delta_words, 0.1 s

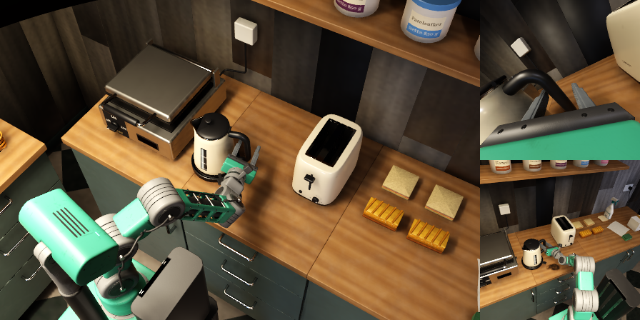R 5 1484 1131, 28 16 95, 89 33 -32, 56. Camera 2510, -1 81 58, 100 2 0

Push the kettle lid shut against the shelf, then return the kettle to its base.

R up 1 near 1 tipaway 0
